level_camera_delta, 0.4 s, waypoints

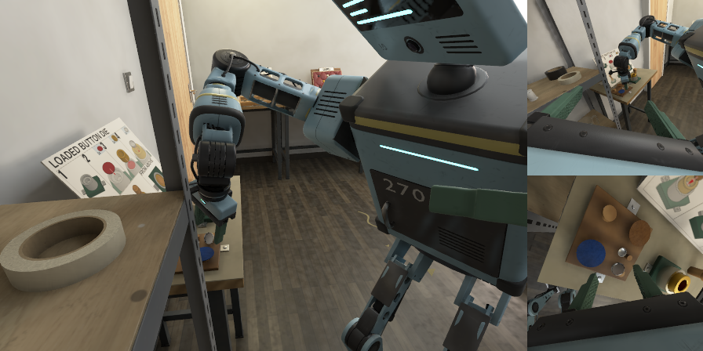R -149 387 576, -23 94 25, -69 -34 64, 62. L 174 135 227, -74 17 66, 65 42 63, 110. Base. Camera 449, -2 40 92, 100 5 0

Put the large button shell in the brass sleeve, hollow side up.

R499503502499500499500 L500500500 B500500500
